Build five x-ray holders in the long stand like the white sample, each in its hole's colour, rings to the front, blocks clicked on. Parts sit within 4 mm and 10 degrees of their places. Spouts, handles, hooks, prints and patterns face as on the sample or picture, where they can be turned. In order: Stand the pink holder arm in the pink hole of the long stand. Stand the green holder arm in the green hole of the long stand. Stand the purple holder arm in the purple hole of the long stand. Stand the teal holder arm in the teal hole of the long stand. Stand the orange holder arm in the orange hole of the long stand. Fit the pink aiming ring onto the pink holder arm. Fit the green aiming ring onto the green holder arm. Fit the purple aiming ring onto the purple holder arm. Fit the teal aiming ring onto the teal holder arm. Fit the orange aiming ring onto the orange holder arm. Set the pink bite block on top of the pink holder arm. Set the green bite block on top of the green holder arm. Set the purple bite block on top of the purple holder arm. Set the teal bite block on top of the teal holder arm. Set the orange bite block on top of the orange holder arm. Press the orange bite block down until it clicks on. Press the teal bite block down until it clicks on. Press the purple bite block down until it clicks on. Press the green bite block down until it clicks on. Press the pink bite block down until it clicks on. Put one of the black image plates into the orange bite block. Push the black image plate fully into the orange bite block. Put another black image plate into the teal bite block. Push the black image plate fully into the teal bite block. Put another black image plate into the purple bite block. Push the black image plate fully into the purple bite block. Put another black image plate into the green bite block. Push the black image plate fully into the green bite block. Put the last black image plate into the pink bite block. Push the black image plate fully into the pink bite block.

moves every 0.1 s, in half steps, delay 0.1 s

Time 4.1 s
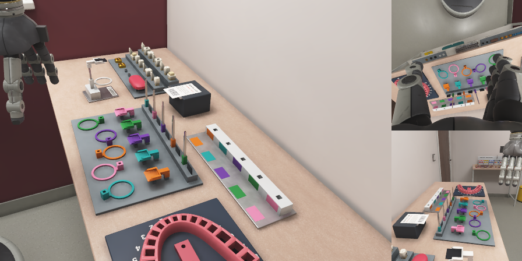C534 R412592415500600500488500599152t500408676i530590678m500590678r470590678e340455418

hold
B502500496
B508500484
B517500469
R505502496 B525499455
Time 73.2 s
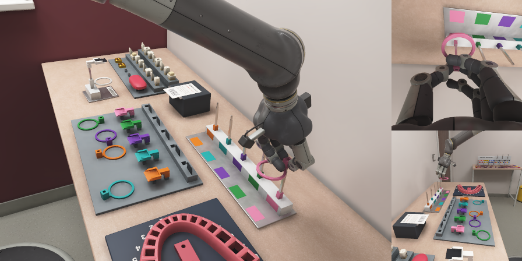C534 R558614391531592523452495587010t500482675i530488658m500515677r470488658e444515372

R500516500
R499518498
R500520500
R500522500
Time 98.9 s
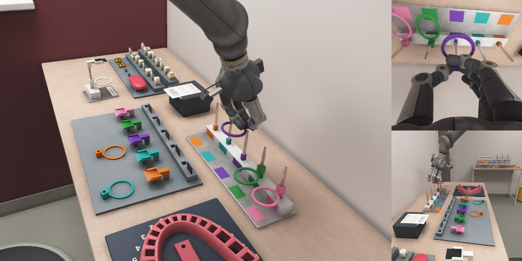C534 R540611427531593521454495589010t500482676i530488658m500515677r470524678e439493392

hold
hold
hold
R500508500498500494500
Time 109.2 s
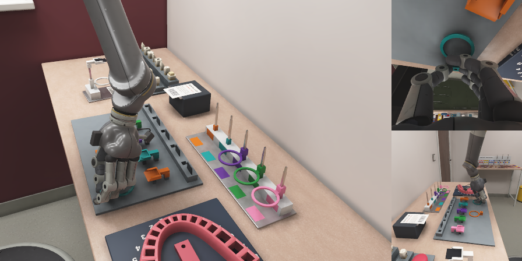C534 R453644394474593472565495424010t500481677i530488658m500514676r470524678e424503452

R500444500
R498432501
R499436498501498502500
R500460500505484506500
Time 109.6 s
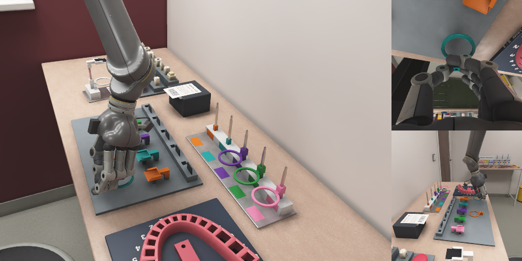C534 R453634394475593472565495424010t500482676i530488658m500515676r470524678e420495452

R502486499510464513500
R500500500516442518500
R500502500519428523500e511480464
R500500500522420523500
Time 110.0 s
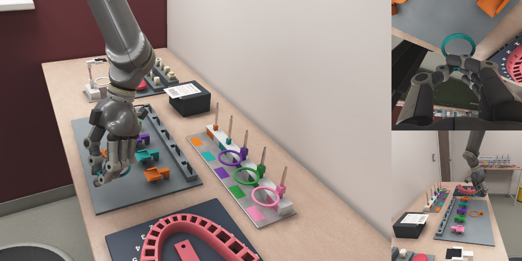C534 R453629394474593473582506444010t500482676i530488658m500515676r470524678e419488447

R500500500523420525500
R500500500523420525500
R502500499522420523500
R500498500522418523500e507484462
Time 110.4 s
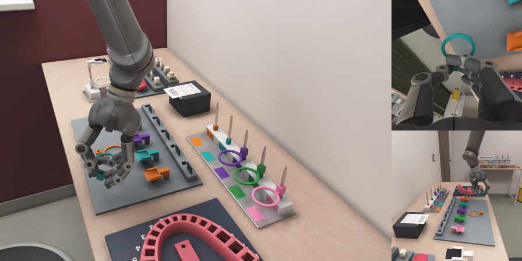C534 R453629394474592472596528504010t500482676i530488658m500515676r470524678e421484437

R500498500523420525500
R500500500523420525500
R500500497522422523500
R500500500519436518500
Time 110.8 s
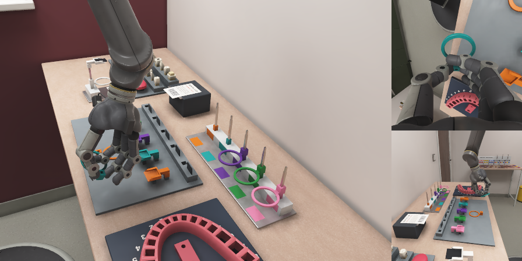C534 R453629394474592472567538563010t500482676i530488658m500515676r470524678e423480428

R502498503514454512500
R522492516511468502500
R545482531510474493500
R562476544512474486500
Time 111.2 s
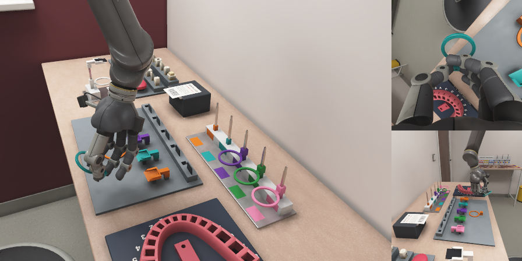C534 R455628395476593473534534588010t500482676i530488658m500515676r470524678e424478422

R570474550512472483500
R573472548514472482500e485482494
R574472550514472482500
R574472550514470482500
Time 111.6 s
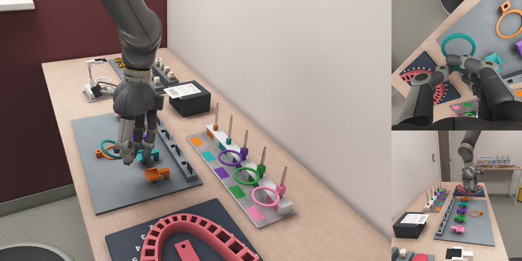C534 R471623406492597479518522596010t500482676i530488658m500515676r470524678e420474421

R574474550515470484500
R573474548515472484500
R576472548516470481500
R574472550516470481500
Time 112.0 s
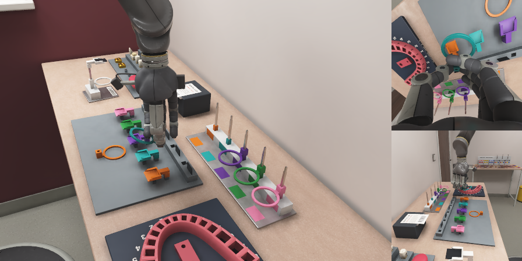C534 R487617417508599490498511599010t500482676i530488658m500515676r470524678e420472416

R573472548515470484500
R573474548515470484500
R576474548516472481500
R576476548516472481500
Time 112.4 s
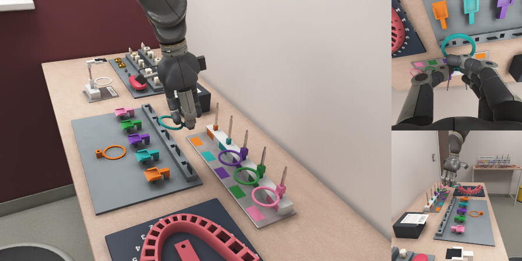C534 R504611429521598504475502597010t500482676i530488658m500515676r470524678e422472409

R579478549515472484500
R585484547512480489500
R582494544507488492500
R559514533504494495500
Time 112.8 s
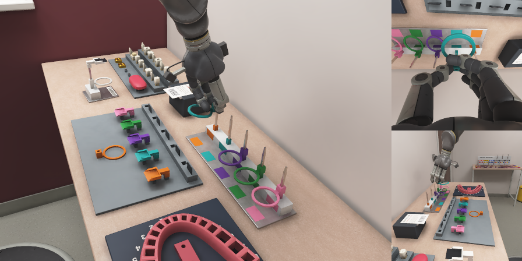C534 R522606440530594518457496590010t500482676i530488658m500515676r470524678e429479401

R534530519
R516526508
R508516504502500499500
hold
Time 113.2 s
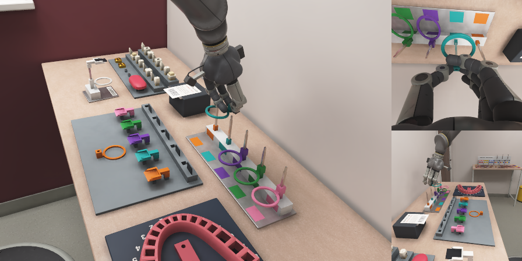C534 R531610445531593520455496589010t500482676i530488658m500515676r470524678e435487403

hold
hold
hold
R500508500500498493500
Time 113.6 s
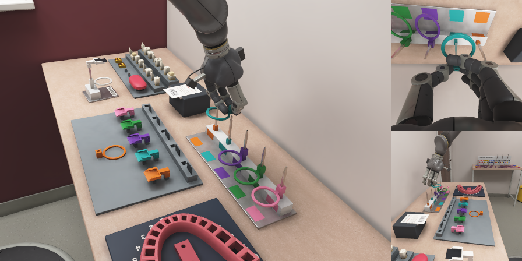C534 R532611445531593521455495589010t500482676i530488658m500515676r470524678e435488403

R498516501499498486500
R497518500499498488500
R499516498
R500516497
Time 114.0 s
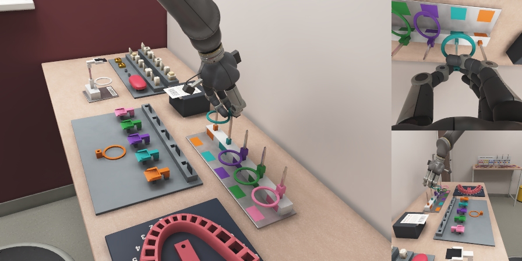C534 R532614445538590521453499588010t500482676i530488658m500515676r470524678e435488403

R502516499
R500518500
R497520500
R499524498
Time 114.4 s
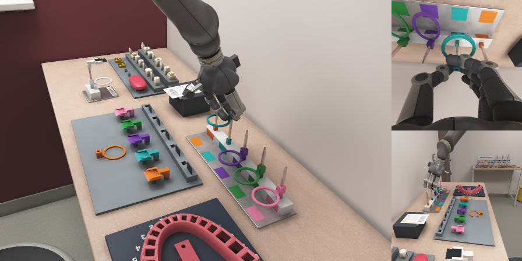C534 R532616445538590521453499588010t500482676i530488658m500515676r470524678e436489403

R499524498
R500526500
R500528500
R499522498
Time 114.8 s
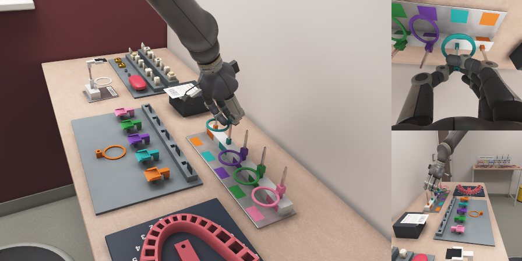C534 R532620445538590521453499588010t500482676i530488658m500515676r470524678e438492404

hold
hold
hold
R500522500
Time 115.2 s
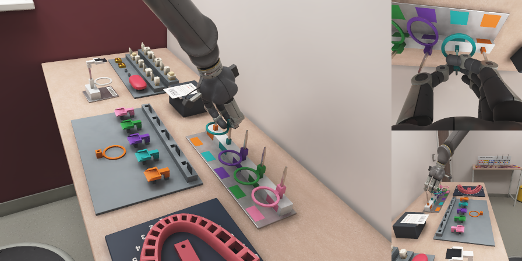C534 R532623445538590521453499588010t500482676i530488658m500515676r470524678e438493404

R499540498
R499550498
R500552500
R500540500
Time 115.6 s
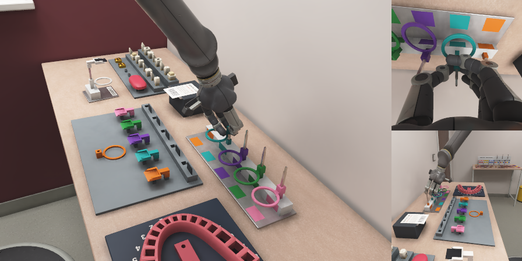C534 R532630445538590521453499588010t500482676i530488658m500515676r470524678e440497404

R497528500
hold
hold
hold
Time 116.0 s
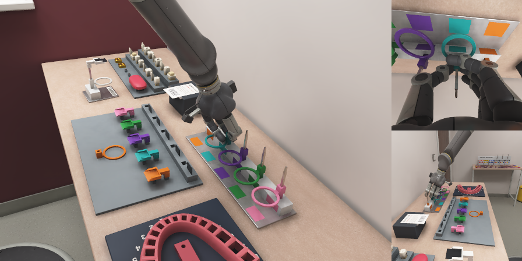C534 R532634445538590521453499588010t500482676i530488658m500515676r470524678e442500405

Rt500490500m500513500
Rt500484499m500511498
Rt500480499
Rt500489500m500508500
Rt500501501m500500502
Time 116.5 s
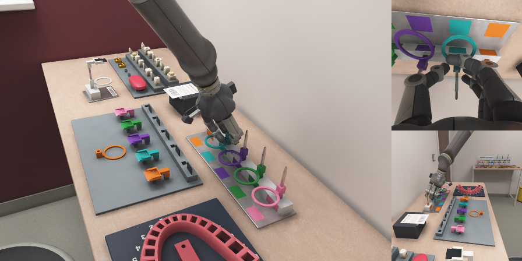C534 R532634445538590521453499588033t500468675i530488658m500525675r470524678e442501405

R500500500t500508501m500497503
hold
hold
Rt500503500
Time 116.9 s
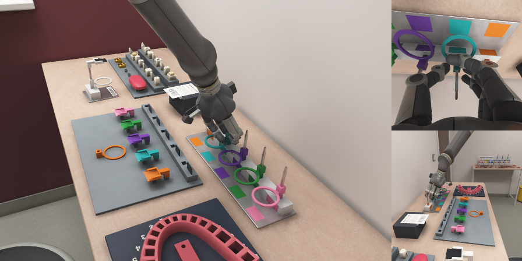C534 R532634445538590521453499588027t500473676i530488658m500524678r470524678e442501405

hold
hold
R492470496
R485438494e474446499
R477414489
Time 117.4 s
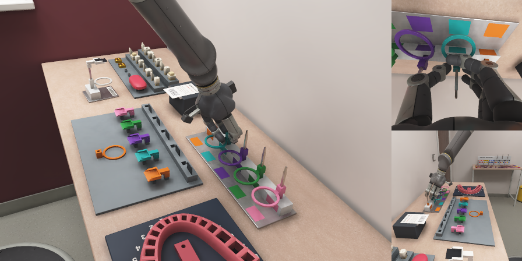C534 R531632445538590521453499588025t500475676i530488658m500523678r470524678e441499404

R467412489498502504500
R449430488496510511500
R427456489490518517500
R414486492488522521500
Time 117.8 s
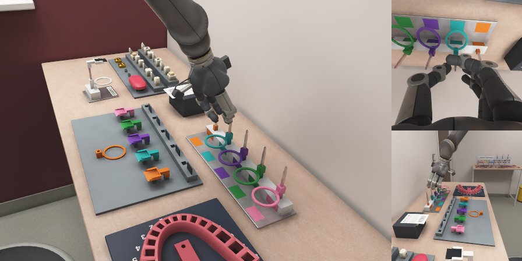C534 R523615442536591519456499590025t500475676i530488658m500523678r470524678e432483405

R412506493487522522500
R413516490486524525500
R413516490485524526500
R412516493483524525500
